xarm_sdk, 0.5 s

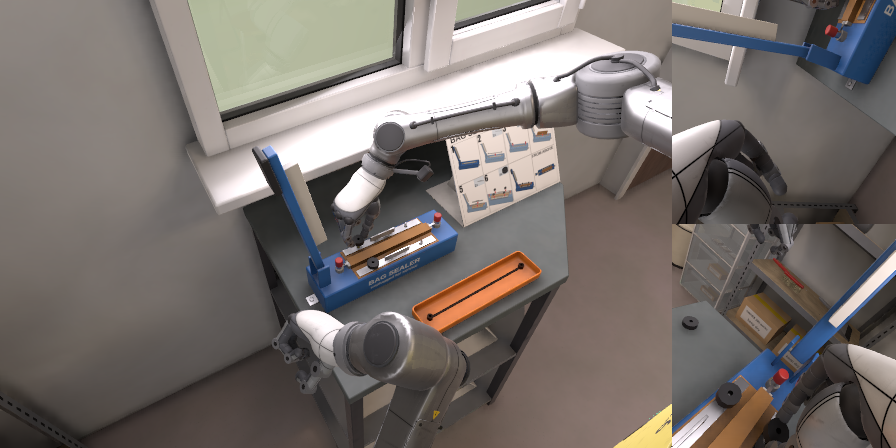R 658 -81 816, 1 0 -100, -12 99 0, 8, tips 16 34 134, 18 68 135, 7 48 68, -11 46 60. L 450 171 872, 10 57 -82, -100 7 -7, 9, tips 17 -33 122, 19 -69 123, 6 -47 80, -11 -44 71. Base. Camera 152 238 1506, 60 -32 -73, -52 -85 -5
right.set_servo_cartesian([658.3, -80.7, 815.7, 179.8, 0.5, -173.0])
right.set_gripper_position(67)
right.move_thumb(15.9, 33.9, 133.6)
right.move_index(17.5, 68.1, 134.9)
right.move_middle(7.2, 48.4, 67.9)
right.move_ring(-10.8, 46.2, 60.2)
left.set_servo_cartesian([450.2, 170.9, 872.1, -175.3, 35.1, -91.4])
left.set_gripper_position(71)
left.move_thumb(16.8, -33.0, 121.8)
left.move_index(18.5, -69.3, 123.3)
left.move_middle(6.4, -46.6, 79.9)
left.move_ring(-10.7, -43.8, 71.1)
base.move(0.0, 0.0, 0.0)

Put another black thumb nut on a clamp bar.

right.set_servo_cartesian([658.2, -80.9, 803.1, 179.8, 0.4, -177.8])
right.set_gripper_position(0)
right.move_thumb(16.7, 47.0, 129.7)
right.move_index(19.0, 56.0, 131.1)
right.move_middle(7.1, 48.2, 67.9)
left.set_servo_cartesian([450.1, 170.8, 872.2, -175.3, 35.1, -91.4])
left.set_gripper_position(69)
left.move_thumb(16.8, -33.0, 122.2)
left.move_index(18.3, -68.3, 123.1)
left.move_middle(6.3, -46.7, 79.6)
left.move_ring(-10.7, -43.6, 70.4)
base.move(-0.1, 0.1, 0.0)
